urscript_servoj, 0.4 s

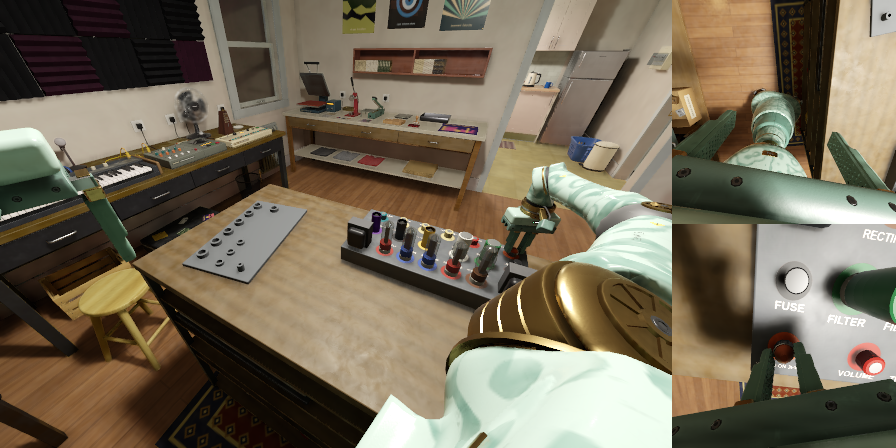R joints 114 109 -115 48 -119 97 146, 102 -798 85, -1 0 -100, 82 58 -1, 24. L joints 135 10 -102 86 164 -109 106, 409 13 375, 0 0 -100, 0 -100 0, 110. Torso joints 370. Base. Head -47 35. Camera 110 -56 545, 56 -60 -57, -73 -68 0
servoj([1.9874, 1.8990, -2.0048, 0.8439, -2.0844, 1.6979, 2.5497]) # right
rq_move(198) # right
servoj([2.3581, 0.1821, -1.7845, 1.5009, 2.8646, -1.9067, 1.8543]) # left
rq_move(0) # left
set_torso([0.370])
set_base([0.000, 0.000, 0.0000])
set_head([-0.8188, 0.6173])

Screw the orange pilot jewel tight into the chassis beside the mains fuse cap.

servoj([1.9816, 1.8996, -1.9941, 0.8444, -2.0889, 1.7013, 2.5654]) # right
rq_move(171) # right
set_head([-0.8205, 0.6177])
